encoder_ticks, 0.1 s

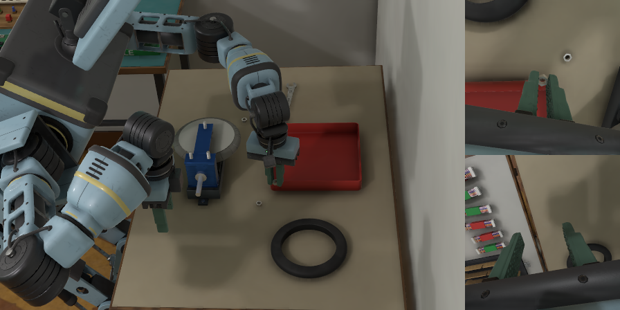R joints 143 75 -82 129 -67 108 -123, 357 -340 235, -1 0 -100, 0 100 0, 52. L joints 122 -4 -92 63 -89 88 -37, 554 -71 76, 0 0 -100, -97 25 0, 12. Torso joints 340. Base. Camera 678 -1379 1322, -12 74 -66, 99 9 -9
3674,2907,1112,3511,1285,3282,651,52,3436,2004,1001,2767,1034,3054,1623,12,340,0,0,2048

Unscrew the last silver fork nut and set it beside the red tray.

3674,2907,1112,3511,1285,3282,651,52,3392,1993,976,2740,1006,3013,1417,0,340,0,0,2048
